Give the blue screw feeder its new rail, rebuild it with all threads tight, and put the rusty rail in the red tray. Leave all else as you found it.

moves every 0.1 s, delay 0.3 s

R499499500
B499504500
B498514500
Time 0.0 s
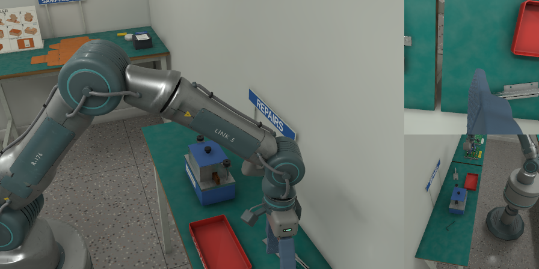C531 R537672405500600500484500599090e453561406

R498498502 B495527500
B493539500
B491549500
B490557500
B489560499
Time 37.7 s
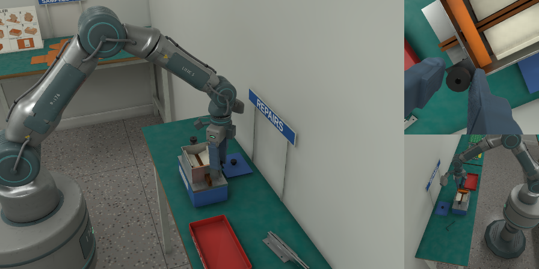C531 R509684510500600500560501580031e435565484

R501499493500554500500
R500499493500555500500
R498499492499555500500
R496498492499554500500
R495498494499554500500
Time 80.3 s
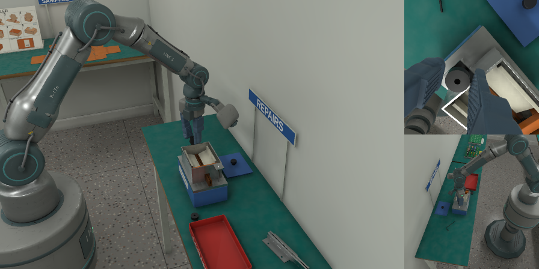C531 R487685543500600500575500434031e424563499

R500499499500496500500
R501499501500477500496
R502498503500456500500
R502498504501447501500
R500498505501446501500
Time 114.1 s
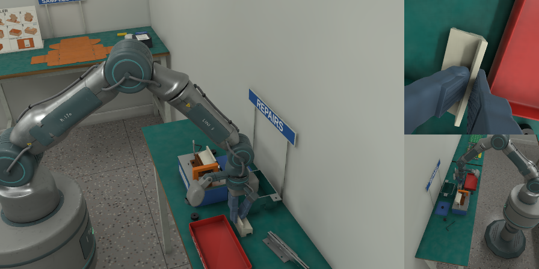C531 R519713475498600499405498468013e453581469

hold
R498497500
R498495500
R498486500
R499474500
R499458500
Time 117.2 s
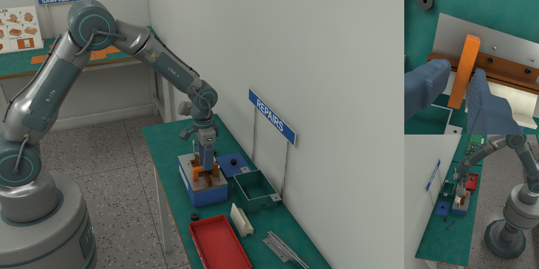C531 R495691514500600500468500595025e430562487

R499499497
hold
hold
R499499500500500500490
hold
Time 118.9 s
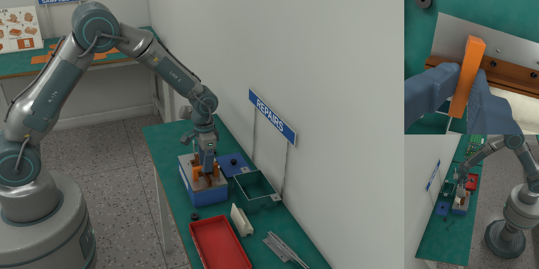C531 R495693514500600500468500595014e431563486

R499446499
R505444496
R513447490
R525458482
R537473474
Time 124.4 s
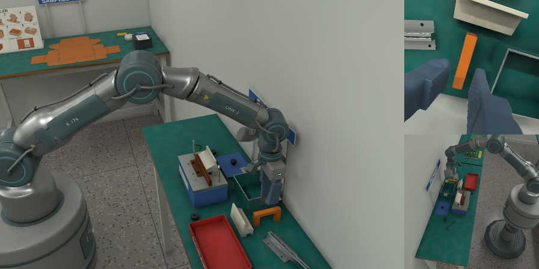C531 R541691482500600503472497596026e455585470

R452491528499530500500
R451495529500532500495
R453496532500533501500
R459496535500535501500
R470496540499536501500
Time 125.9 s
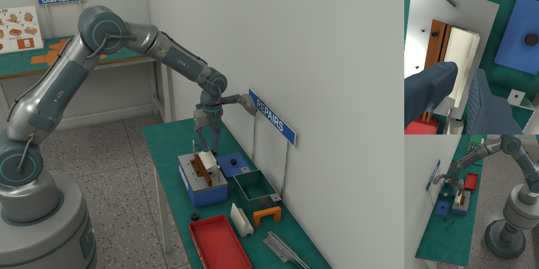C531 R502686531500600500595500531018e432567494

R499504499
R498509498500500499500
R498513498
R499514499
R500512499
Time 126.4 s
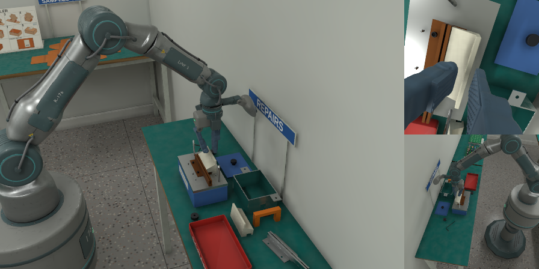C531 R501688531500600500595500532018e433567494

R499508499500500500492
R497503498
R497500498
hold
hold
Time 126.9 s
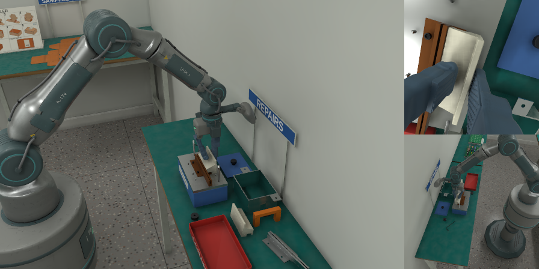C531 R501694531500600500595500532009e435570495

R499499499500500500491
hold
hold
hold
hold
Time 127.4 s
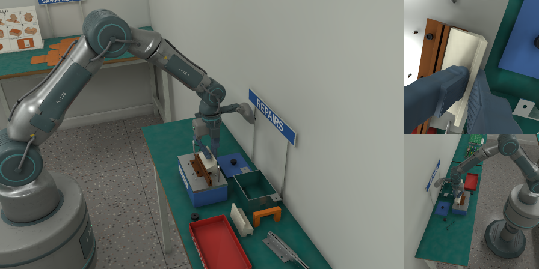C531 R501694531500600500595500532005e435570495

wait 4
R498499498
hold
hold
R499487498
R498475499
R498460499
R497454503
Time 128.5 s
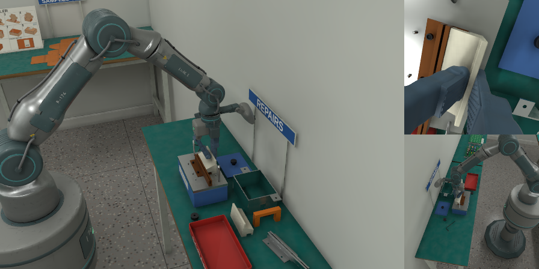C531 R501694530501600500595499532005e434569495

R490459518
R482471534
R477485545500500500500
R475494549
R474499549
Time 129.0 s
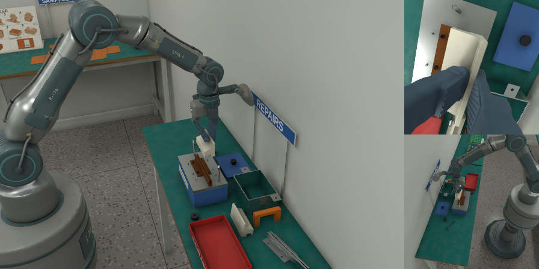C531 R498674536501600500595499532005e425562495

R474499549
R474498549501500499500
R474498549
R474498549
R475499549
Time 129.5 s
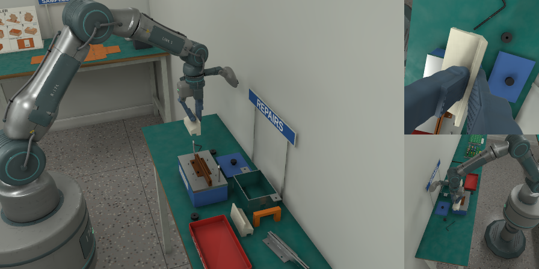C531 R484672563501600500595499531005e420565508

R475498549
R474500549
R475507547
R477517543
R483532532
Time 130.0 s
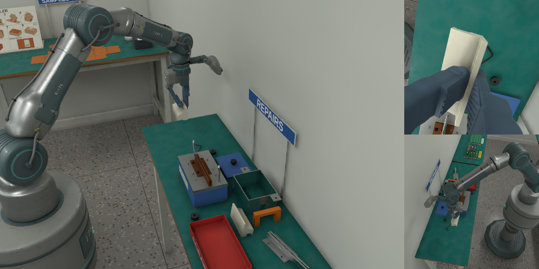C531 R471672591501600500595499531005e416573522

R489545520501500499500
R495553508
R498554501
R500553498
R500547498
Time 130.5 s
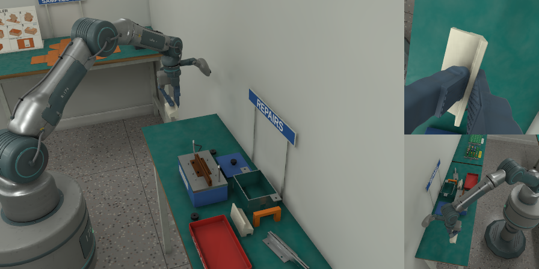C531 R462692610502600500595498531005e415588535

R499528498
hold
hold
hold
hold
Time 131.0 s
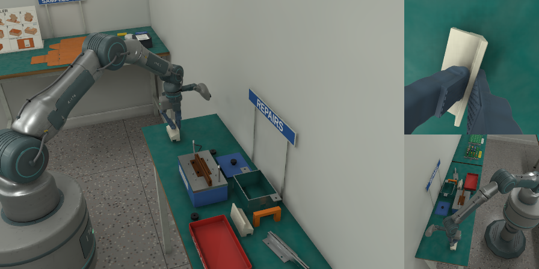C531 R462712610502600500595498531005e418597540

hold
R500498499
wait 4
R499499500501499501500
R499500500
R500501499
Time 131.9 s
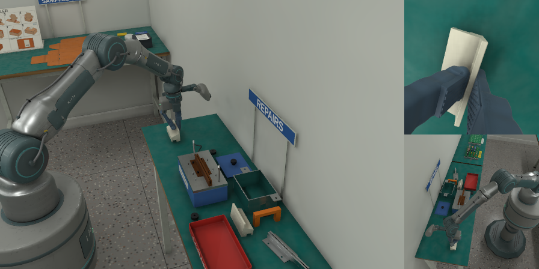C531 R462712610502600500595498531005e418597540

R499501499
R499501499
R499502499
R499502498
R499498499
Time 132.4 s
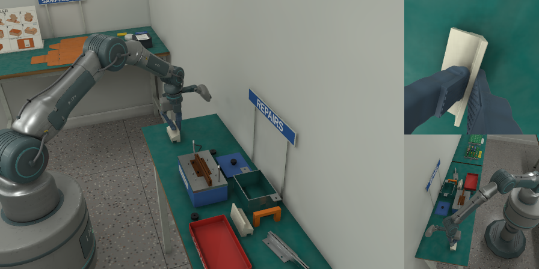C531 R462713610501600501595498532005e419598540

hold
hold
R499498498
hold
hold
R500498499500500500511
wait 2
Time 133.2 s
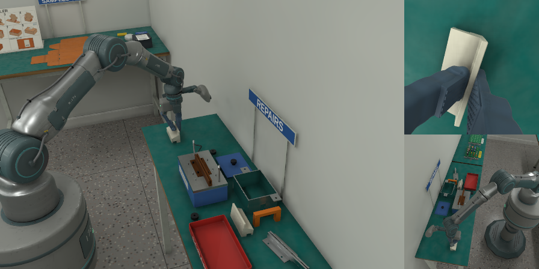C531 R462713610501600501595498532005e419598540

hold
hold
hold
R499498499
R500495499
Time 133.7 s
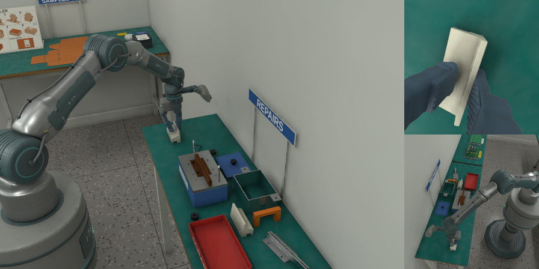C531 R462713610501600501595498532017e419599540

R500486499
R501476497500501499504
R508468492500506499500
R518467484500513499514
R531483474500522498500
R539502467500529497509
R543511464500533496500
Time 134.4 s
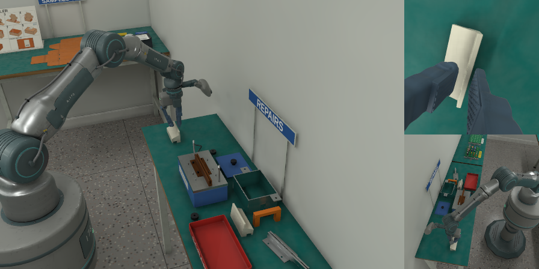C531 R465703608502600501596498526028e419591536

R542513465500532496504
R532521472499524497500
R521529481499516498500
R510521491499508498500
hold
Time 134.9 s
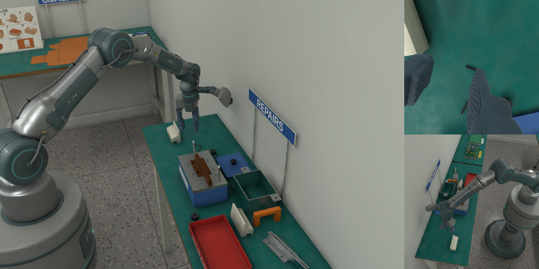C531 R486706591507600499596493472044e429593529

hold
hold
R498504499500497500497
R497510500500494500497
R497513500500495500497
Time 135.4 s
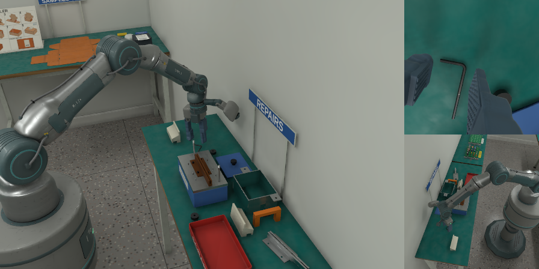C531 R490713587509600497592490462044e431597529

R498511499
R499506498
R500501499
hold
hold
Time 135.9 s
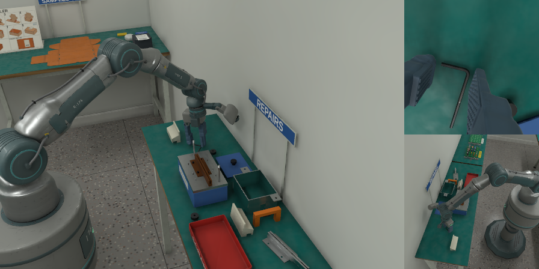C531 R490719588509600497594491468041e432600531

hold
R499499499
R499501499
R499502499
R499502499
R499502499
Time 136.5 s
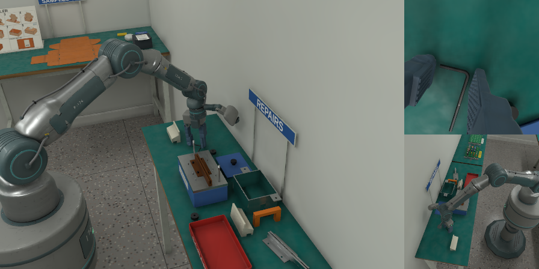C531 R490720588509600497594491468041e432600531

R499498499
hold
hold
hold
hold
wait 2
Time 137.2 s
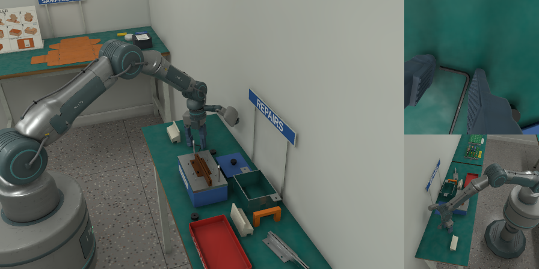C531 R490720588509600497594491468041e432601531

R499499499
R498499499500500500496
R497500499
R498500499500500500485
R499501499
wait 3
R499501498500500500490
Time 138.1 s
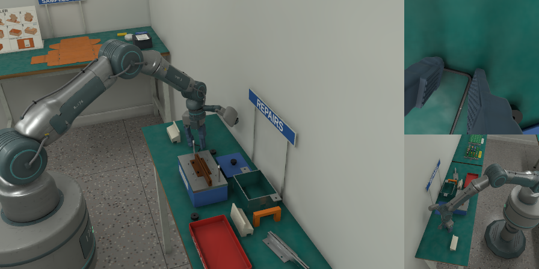C531 R489721588509600497594491468032e432601531

hold
hold
R500479498
R500457498
R499441499
R498441498
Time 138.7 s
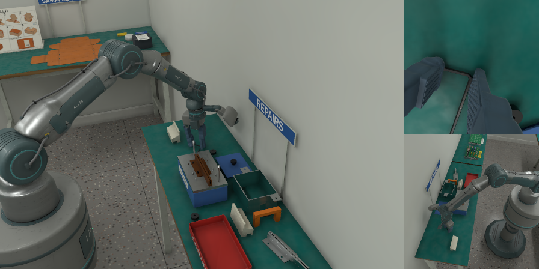C531 R489720588509600497594491468032e432599531

R499440499
R500440498500499500500
R497441494500493500500
R494445487500486501500
R490457478500475501500
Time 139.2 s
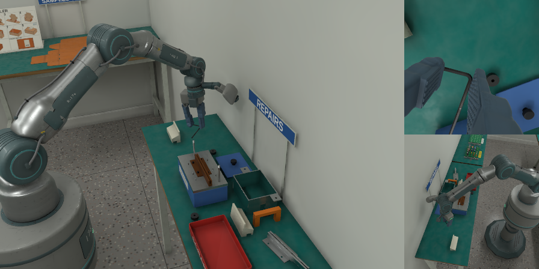C531 R489690588509600497594491468032e426583524

R487471471500466501500
R486483469500462501500
R486491468500461501500
R486497468500461501500
R485498468499462501500
